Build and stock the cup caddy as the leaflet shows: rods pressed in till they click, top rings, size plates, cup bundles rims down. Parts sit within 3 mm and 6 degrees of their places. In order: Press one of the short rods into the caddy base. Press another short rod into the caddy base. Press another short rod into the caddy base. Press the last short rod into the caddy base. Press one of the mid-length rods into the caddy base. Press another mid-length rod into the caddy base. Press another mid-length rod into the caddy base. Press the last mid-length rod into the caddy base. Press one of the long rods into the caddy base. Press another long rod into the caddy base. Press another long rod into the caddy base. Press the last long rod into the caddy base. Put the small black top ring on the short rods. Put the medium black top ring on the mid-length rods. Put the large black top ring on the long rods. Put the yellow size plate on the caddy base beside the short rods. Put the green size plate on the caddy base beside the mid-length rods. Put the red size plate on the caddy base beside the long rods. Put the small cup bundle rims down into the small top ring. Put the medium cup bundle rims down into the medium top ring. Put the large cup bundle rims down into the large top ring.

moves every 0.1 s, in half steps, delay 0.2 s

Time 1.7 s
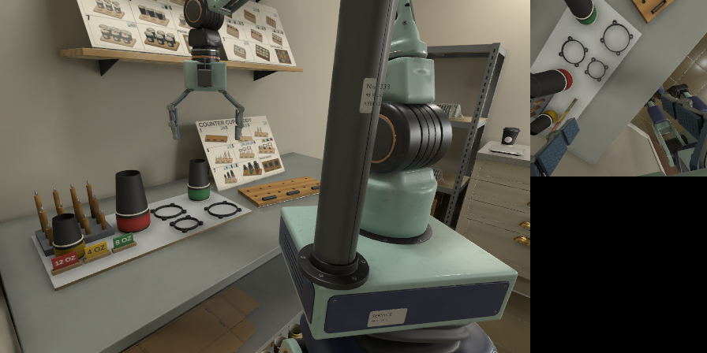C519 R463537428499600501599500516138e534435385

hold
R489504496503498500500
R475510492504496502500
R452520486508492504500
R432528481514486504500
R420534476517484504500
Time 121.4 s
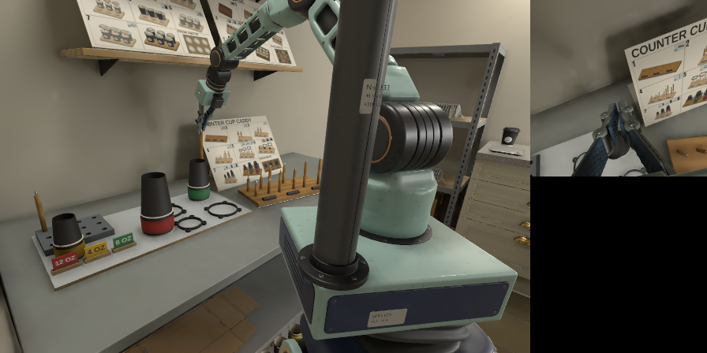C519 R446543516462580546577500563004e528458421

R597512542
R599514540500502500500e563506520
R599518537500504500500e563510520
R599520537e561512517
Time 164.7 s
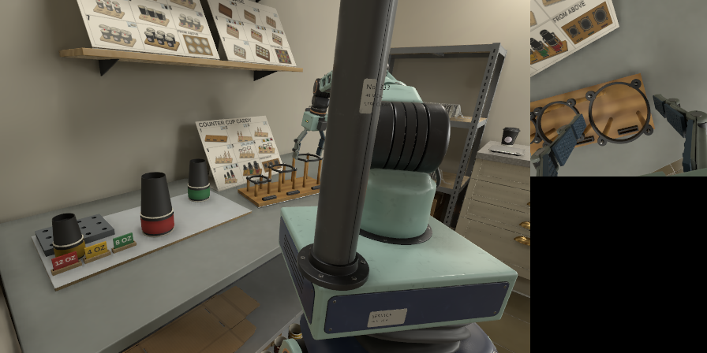C519 R546574544489598517584500555119e562493445

R473472442500482497500e526424465
R456474422500476497500e521412456
R442482415499474498500e510420455
R436492413497474500460
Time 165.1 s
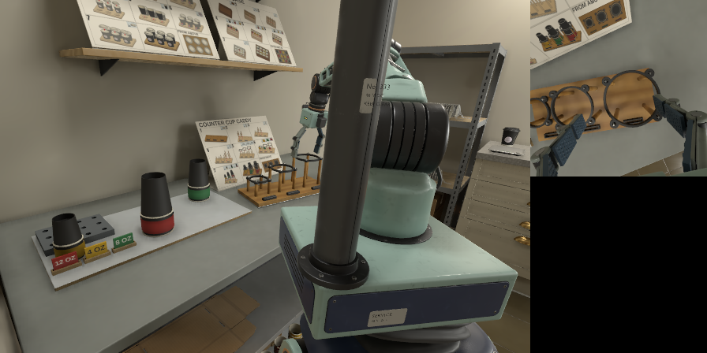C519 R540569532488598517576498565119e567477438

R431502417497474500460
R428506417499472498460
R428508420499472498460
R425510419496472498460
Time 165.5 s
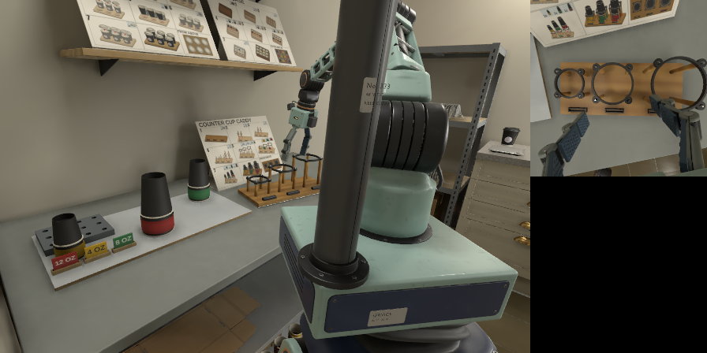C519 R526568514487598514562497579097e566464430

R428512422496474498460
R426512421499474498460
R428510420499474498467
R428510420499474498500
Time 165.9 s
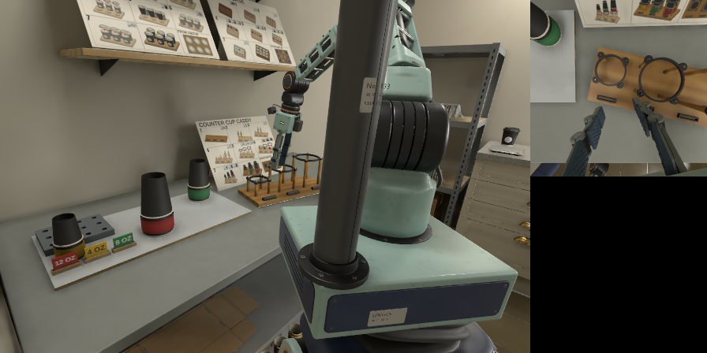C519 R510571496486598511544497589040e561458425

R429512421499474498500
R429510418499472498500
R429508418499472498500e475492492
R432506419499474498500
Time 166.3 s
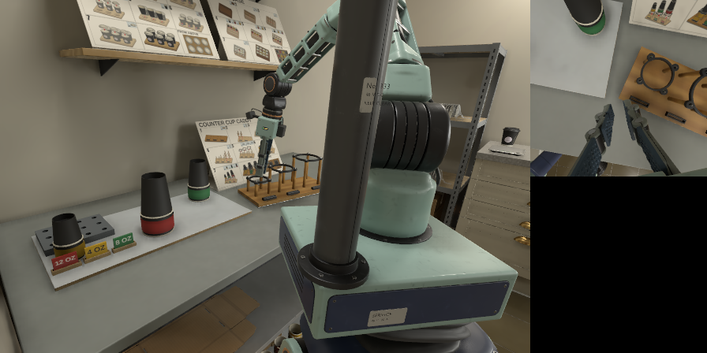C519 R494573478486599508525496597021e554454421

R431506417499474498500
R429506418499474498500
R429508421499474498500
R428508420499472498500
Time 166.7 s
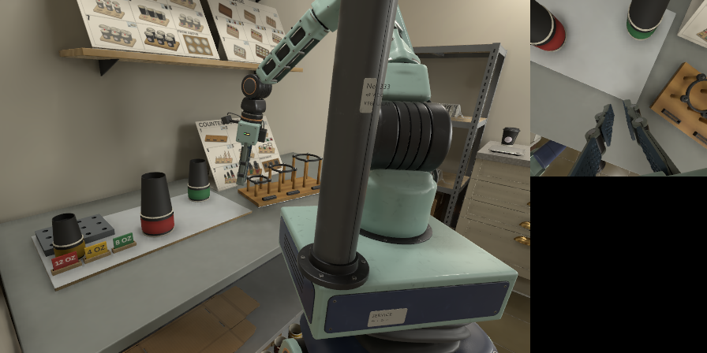C519 R479575460486599505506496600021e547452419

R428508420499472498500
R428510420499474498500
R426510424499474498500
R425510425499472498500
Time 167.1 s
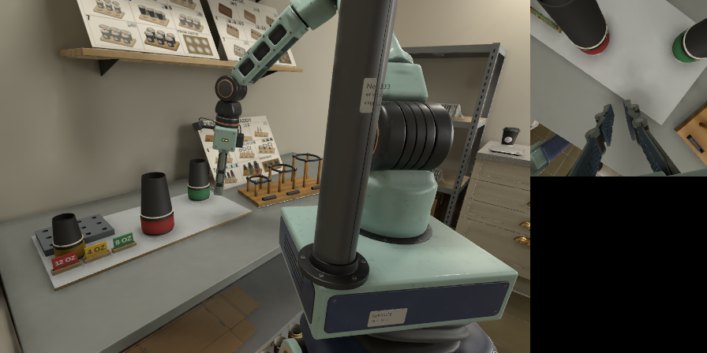C519 R463577443487599502485496599021e536452418

R421512427499474498500
R420516429499474498500
R418516433499474498500
R417516434499472498500e436540504
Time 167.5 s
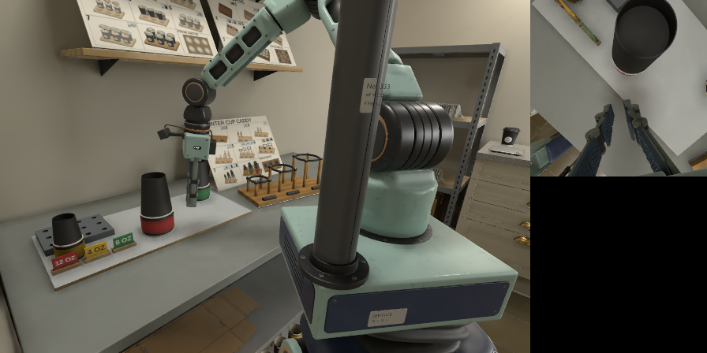C519 R447580426489599498466498594021e523456417

R414516437500472500500e433544504
R410518442500474500500
R408518449500474500500
R406520453500474500500
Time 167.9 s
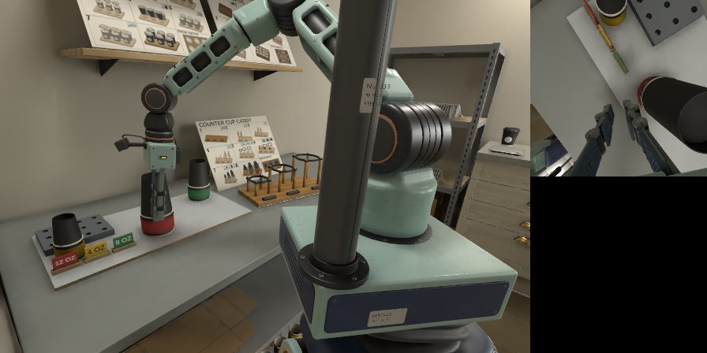C519 R428583412491600496447499585021e508466417

R409518459500476500500
R412518466500476500500
R432514478500482500500
R456508487500488500500
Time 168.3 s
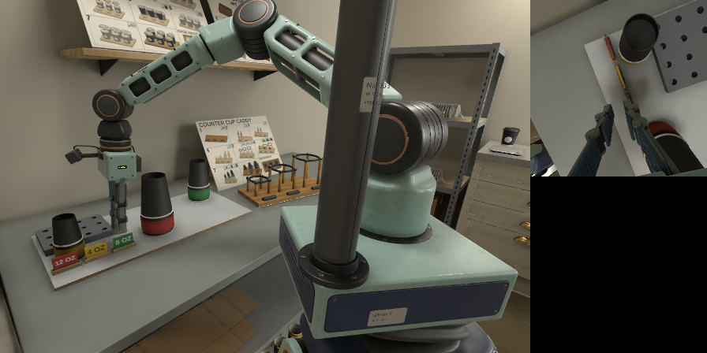C519 R408587403494600494432500573021e491480413

R478502495
hold
hold
hold
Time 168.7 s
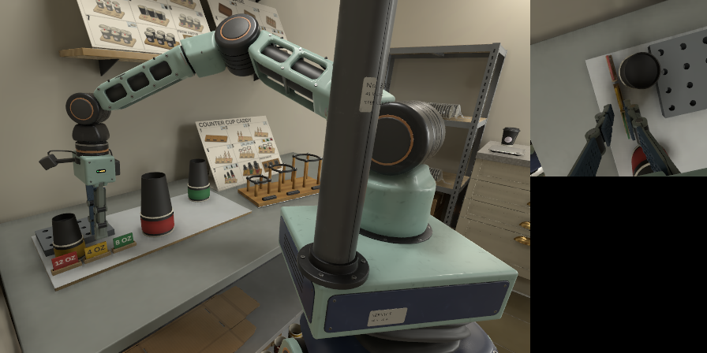C519 R402588401495600494428501569021e486485411

R497514500501500502500
R493528498
R491532495501502502500
R491528495
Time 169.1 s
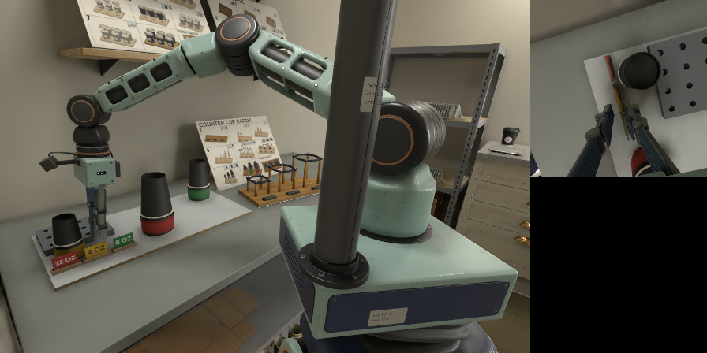C519 R401591401494600494428500569021e485486411

R495524494
R497522497
R497512500
hold
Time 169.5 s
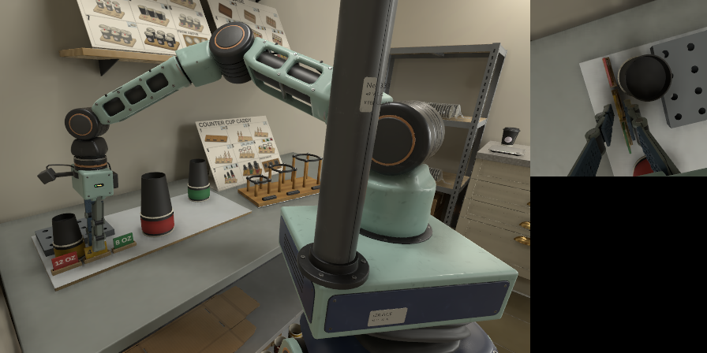C519 R400597400494600495428499570021e483489410

R500500500
R500500500500500500479
R500500500
hold
hold
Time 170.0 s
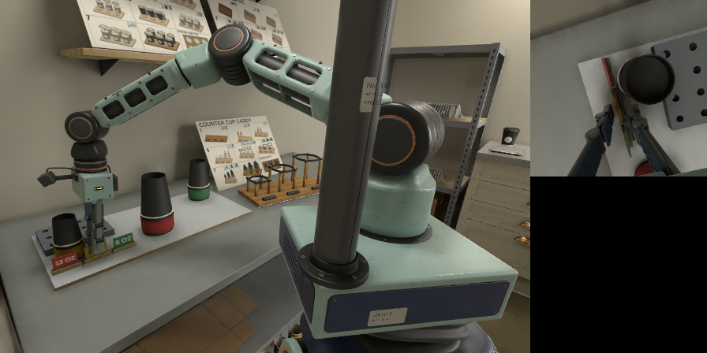C519 R399597400493600495429499570019e483490410

hold
hold
R500496500
R500480500
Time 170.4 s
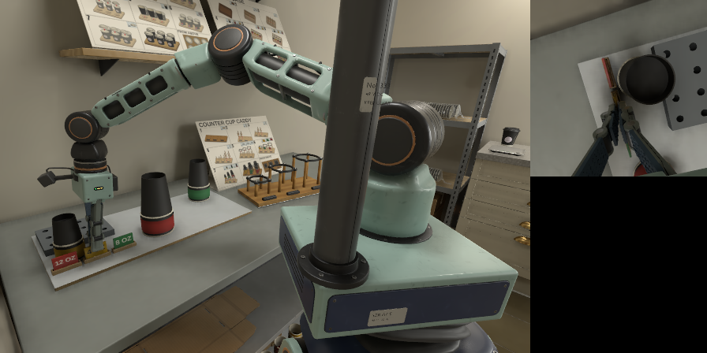C519 R400598400493600495428499570003e483490410

R501458502
R512432505
R527418511500502500500e541446512
R552426525500504500500
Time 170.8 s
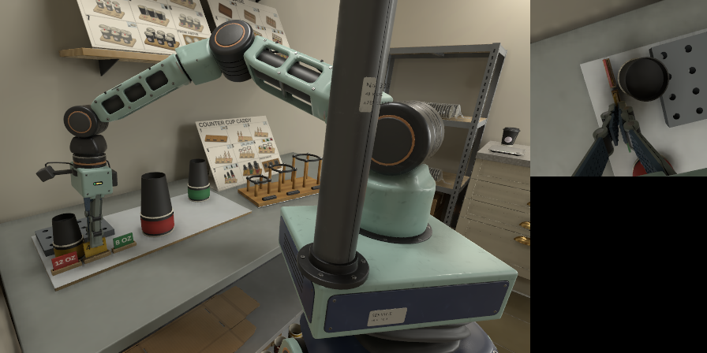C519 R400591400493600495429499570003e486484410

R576448538499506498500
R588470546
R593486553499504498500
R593498553499504498500
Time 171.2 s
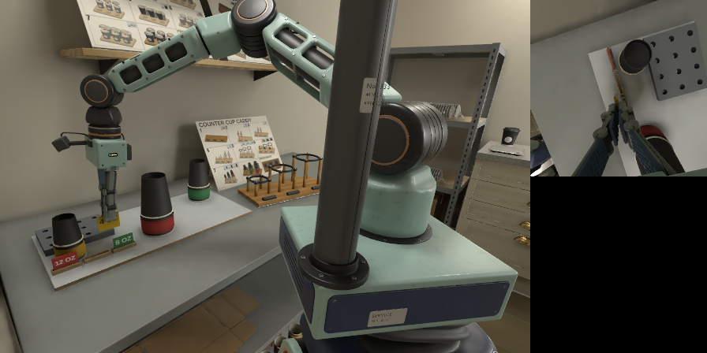C519 R412577406492600495431498572003e500470415

R590502555499504498500
R590504561500504497500
R586504563500504497500e566486523
R583504566499506498500
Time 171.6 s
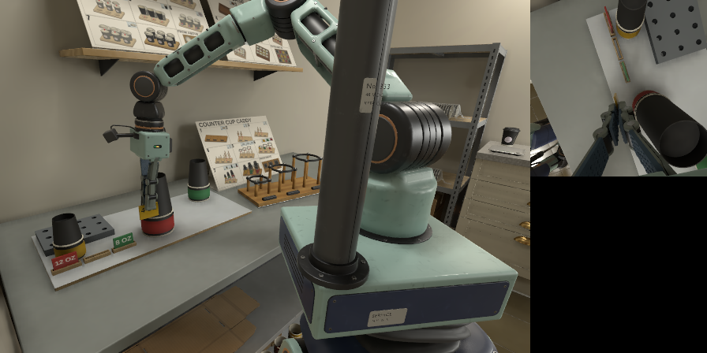C519 R432576419492600495433498574003e516463420

R582504570499506498500
R580504571499504498500
R579506573500504497500
R575508575502504499500
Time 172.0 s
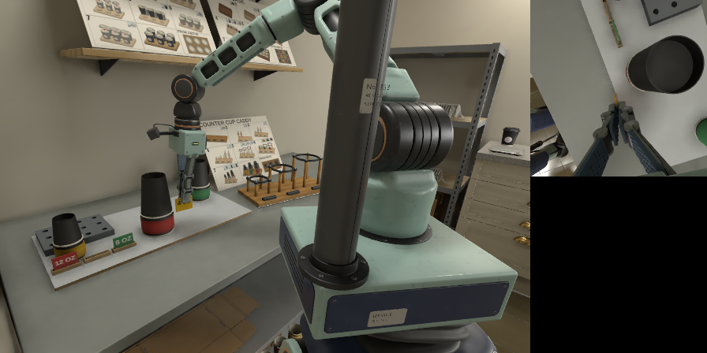C519 R450577434492600495436499577003e531461425

R573508575500504500500
R571510576500504500500
R572512578502504499500
R572514578502506499500
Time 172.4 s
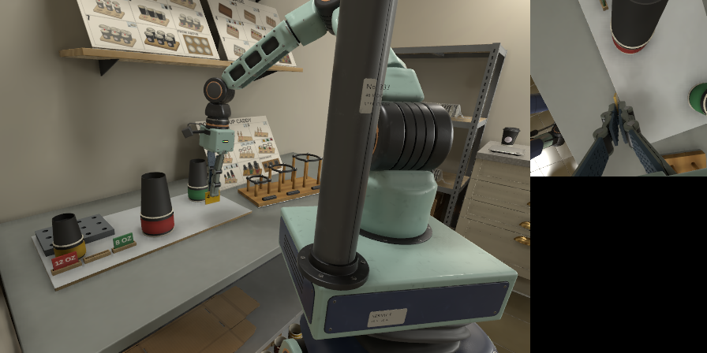C519 R467579450492600495438499579003e543462428

R572516578
R572520578500504500500
R571520579502506499500e542532522
R570522577e539534522
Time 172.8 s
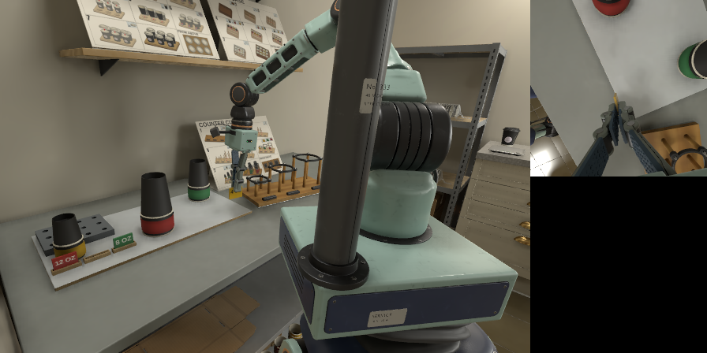C519 R483582468493600496441499581003e552466432

R570522577502504499500
R567520574500504500500
R562518568500504500500
R546514553502504499500
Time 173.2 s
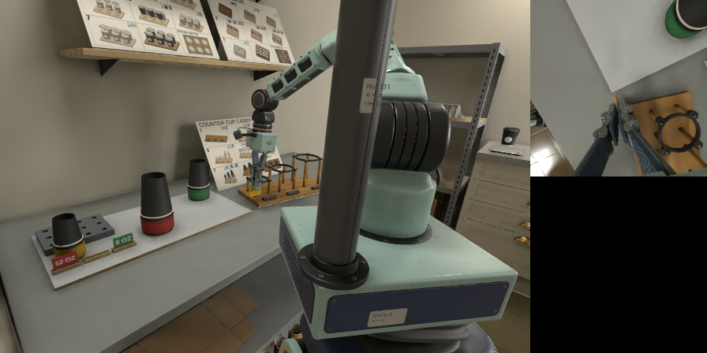C519 R498587485493600496444500583003e560474437

R531510534
R514504517
R505500506
hold
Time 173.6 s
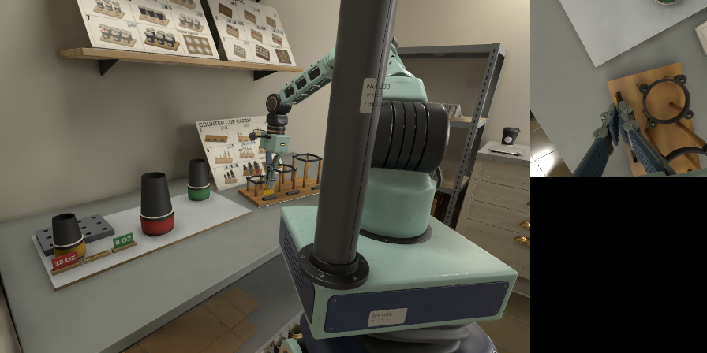C519 R507590495493600496445500584003e563478439

hold
R499508498
R499516498501502502500
R499518498
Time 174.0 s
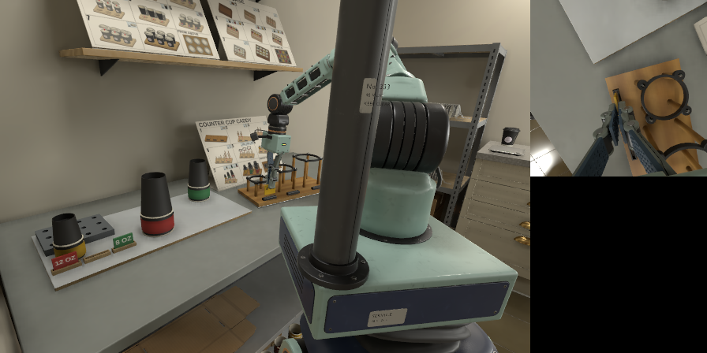C519 R507590495493600496445499584003e562478439

R500516500
R500516500
R498516501
hold
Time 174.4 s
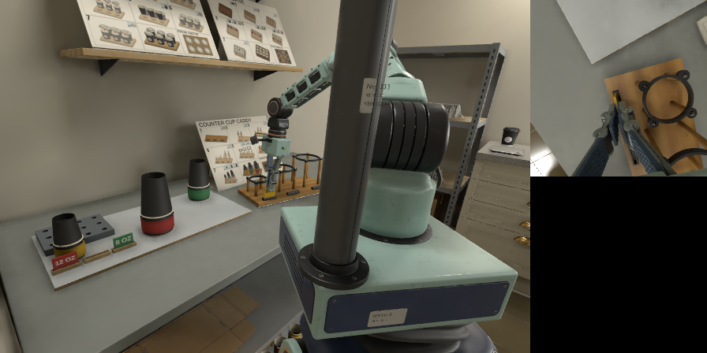C519 R507593495493600497446499584003e562480440

R500502500
hold
hold
R500502500498500501510
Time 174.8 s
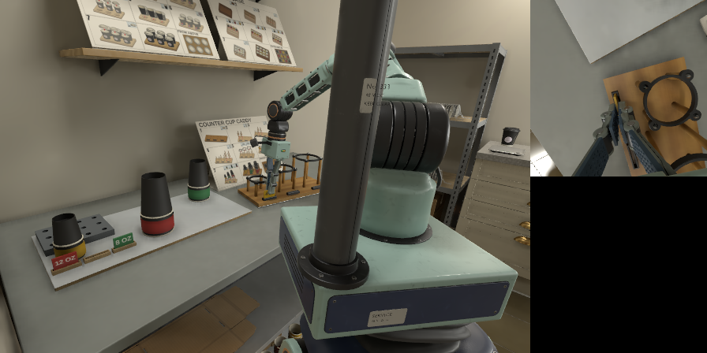C519 R507595495493600497446499584003e562481440

R500502500498500501504
hold
R500498500
R500488500
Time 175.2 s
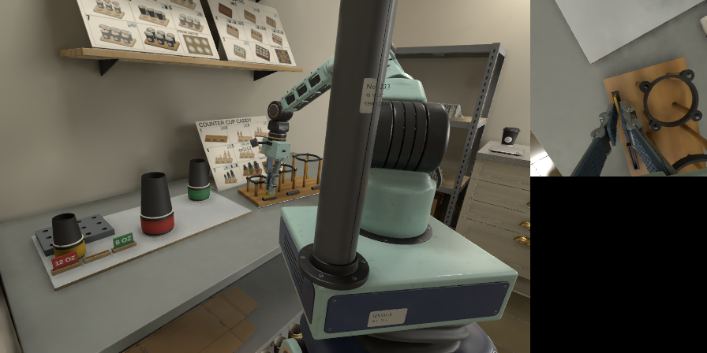C519 R507595495492600496446499584010e562481440

R500470500
R488462486500506500500
R468468464499516498500
R447478443499524498500
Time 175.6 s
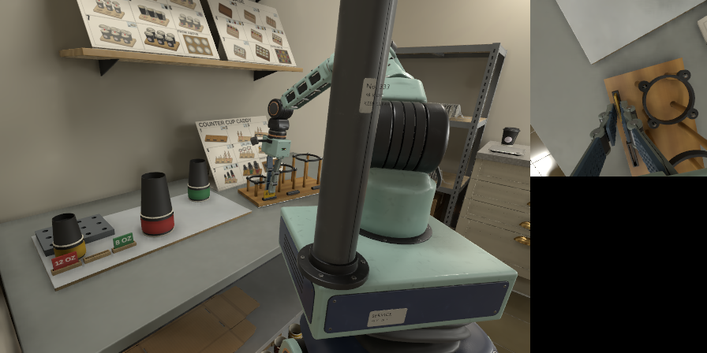C519 R507591495492600497447499584010e563477439

R436488429500530500500
R428494420500532500540
R428496420499532498540e452464477
R427496418499532498540e450468477
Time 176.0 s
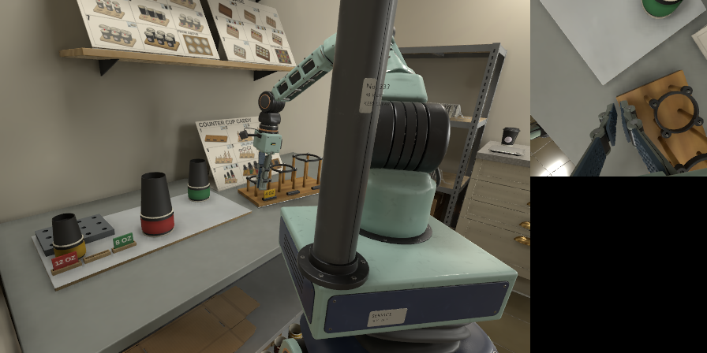C519 R495587481492600498464499593010e554468433

R428496420498532501540
R427496418498532501534
R428498420500532500500
R427496418500532500500
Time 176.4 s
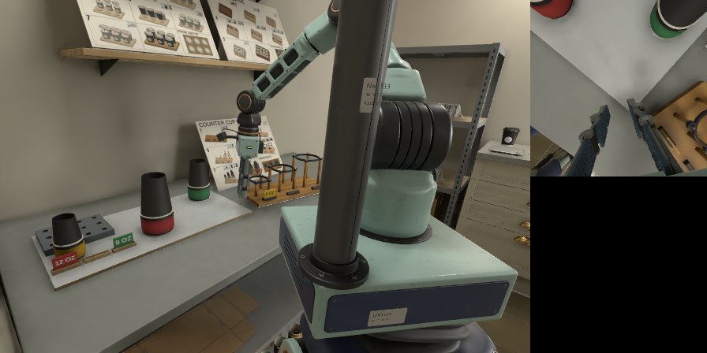C519 R479586464491600500487499599050e542461427

R428494420498532501500
R428496420497532500500
R428496420499532498500
R425496419500532500500
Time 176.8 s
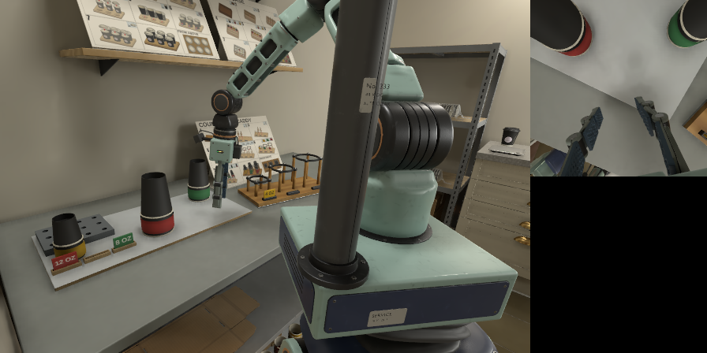C519 R463585446491600502511499599063e528456419

R426498421500532500500
R425498425500532500500
R420500426500532500500
R416502430500532500500
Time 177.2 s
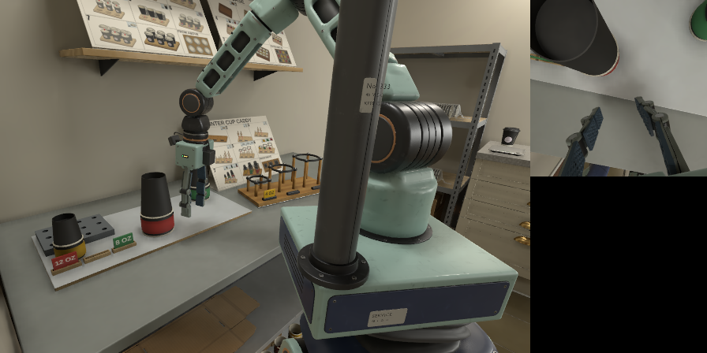C519 R447585428492600503535500594063e513455409

R412506438500532500500
R407510450501530502500e434536474
R408512465501528502500e437544480
R420512478498524501500
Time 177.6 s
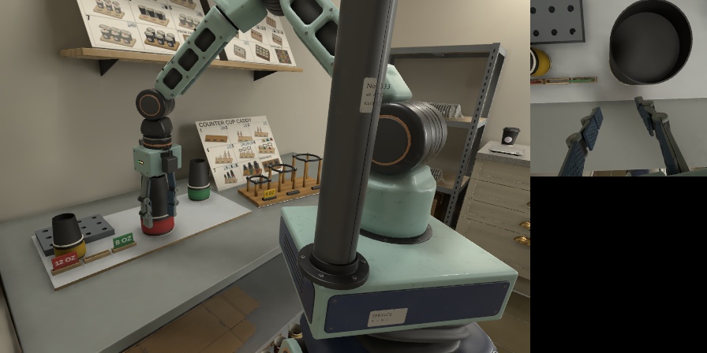C519 R429585413494600505557499582063e498460401

R439510489498518501500
R465506498501510502500
R487502500
hold
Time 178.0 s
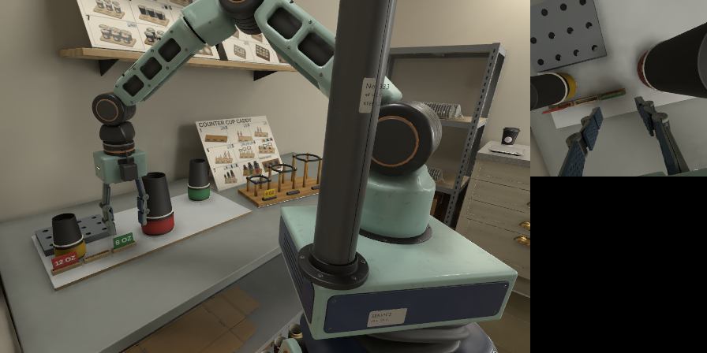C519 R413588409495600506569500572063e488468398

hold
R497514503
R494526502
R493530504
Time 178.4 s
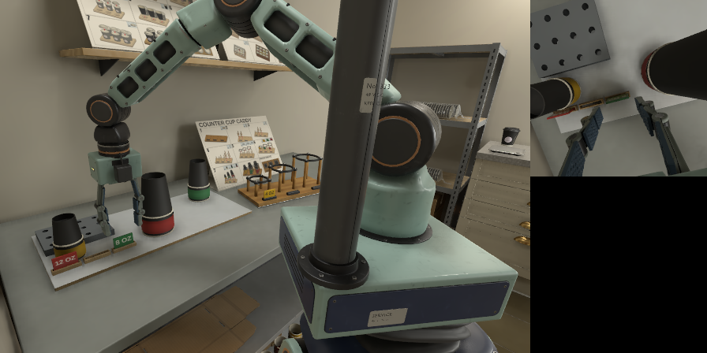C519 R412588409494600506570500572063e488469398

R494526505
R495524507
R497522505
R497514503
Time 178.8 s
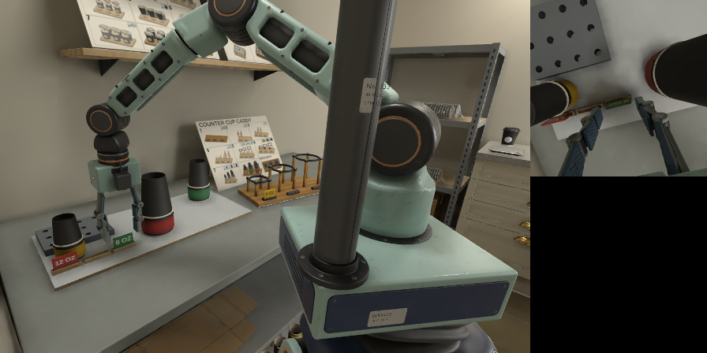C519 R411594410494600506570500572063e485473399

hold
hold
R500498500501500502472
hold
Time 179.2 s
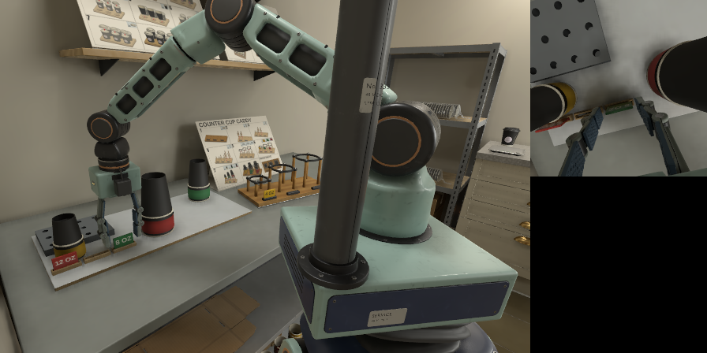C519 R410597410494600506570500572063e485474399

hold
hold
hold
hold
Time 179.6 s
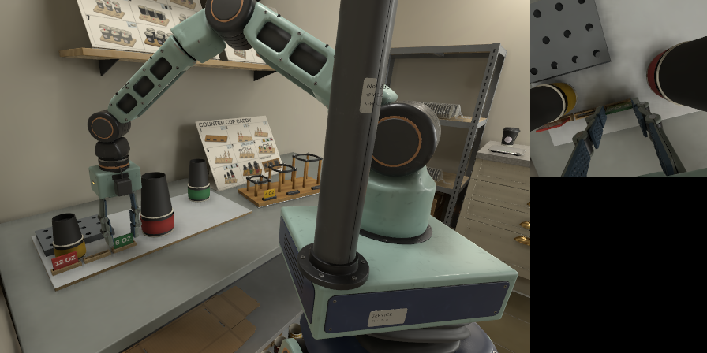C519 R410596410493600507570500572047e485474399

R500498500
R500482500
R503462500
R521454503500502500500
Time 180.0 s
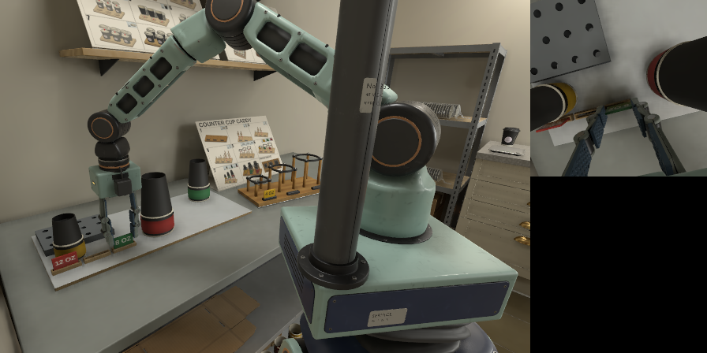C519 R410596410493600507570500572047e485473399

R542456510499504498500
R568466516
R590478524499504498500
R601488531
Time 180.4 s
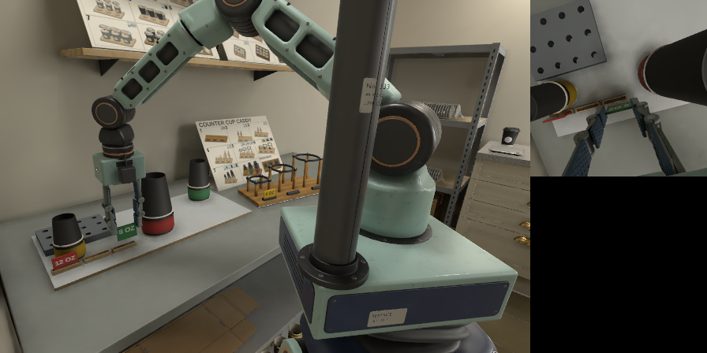C519 R416587412493600507571500571047e493463399

R599494535499504498500
R597498539499506498500
R595498546499506498500
R592500554
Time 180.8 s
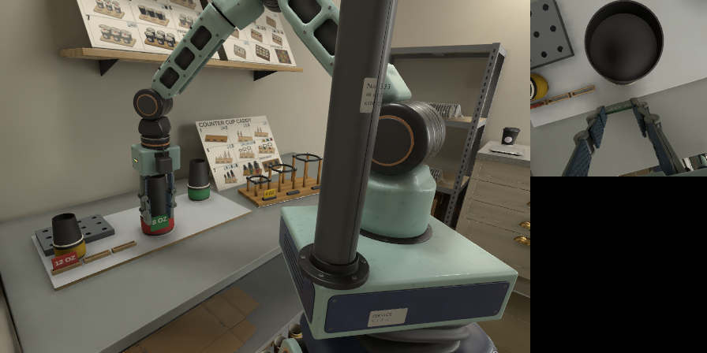C519 R438584419493600507573500569047e507453401

R588502559500504497500
R582502564502506499500
R577502571e551498530
R574504576499504498500
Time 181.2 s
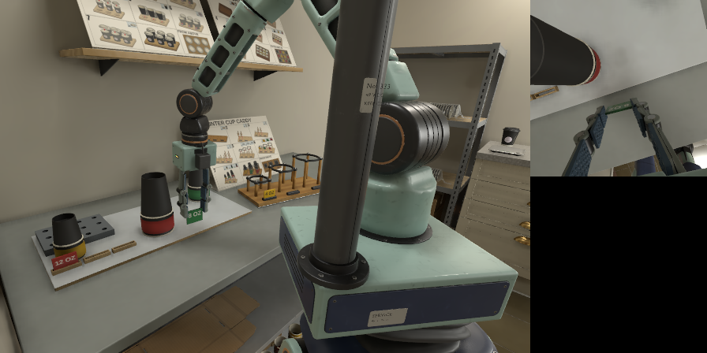C519 R458584431494600507575500566047e518449405

R571506582499504498500
R565504581500504500500
R568504581502504499500
R568504581502506499500
